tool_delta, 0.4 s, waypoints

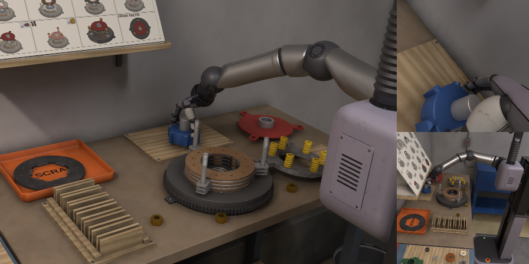R 10 625 1389, 0 100 0, -59 0 81, 71, tips 13 -1 104, 20 82 105, 5 82 105, -8 34 49. Base. Camera 676, 3 41 91, 100 -8 0

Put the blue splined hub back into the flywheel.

R506492430500500500485t503549490i498474500m500476497r499502499 B500500500
